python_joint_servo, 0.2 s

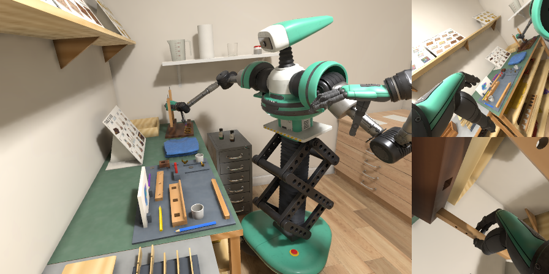R joints 45 89 -71 68 -10 -56 40, 347 -877 942, -36 -93 -2, 93 -36 1, 12, tips 15 33 124, 23 60 126, 6 60 125, -10 42 57, -21 38 54. L joints -4 49 69 109 122 -107 -40, 290 432 1110, 28 -40 -87, -49 72 -49, 96, tips 15 12 123, 21 -106 124, 4 -106 125, -13 -107 122, -28 -104 102. Torso joints 230. Base. Camera 865 849 1315, -39 -86 -34, -90 44 -8
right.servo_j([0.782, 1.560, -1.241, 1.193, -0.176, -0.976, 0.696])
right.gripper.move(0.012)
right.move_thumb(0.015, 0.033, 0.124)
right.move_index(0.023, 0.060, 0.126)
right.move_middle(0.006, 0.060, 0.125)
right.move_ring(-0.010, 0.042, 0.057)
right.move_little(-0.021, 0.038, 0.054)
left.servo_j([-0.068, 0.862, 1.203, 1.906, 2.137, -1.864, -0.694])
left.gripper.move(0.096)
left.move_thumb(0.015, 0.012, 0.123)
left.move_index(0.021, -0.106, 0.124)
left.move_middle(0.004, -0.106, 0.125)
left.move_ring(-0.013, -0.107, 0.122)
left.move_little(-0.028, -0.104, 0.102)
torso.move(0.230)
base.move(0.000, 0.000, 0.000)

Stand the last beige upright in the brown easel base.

right.servo_j([0.776, 1.549, -1.244, 1.183, -0.183, -0.976, 0.708])
right.gripper.move(0.000)
right.move_thumb(0.018, 0.058, 0.115)
right.move_index(0.021, 0.046, 0.121)
right.move_middle(0.005, 0.049, 0.120)
right.move_ring(-0.010, 0.042, 0.056)
right.move_little(-0.020, 0.038, 0.054)
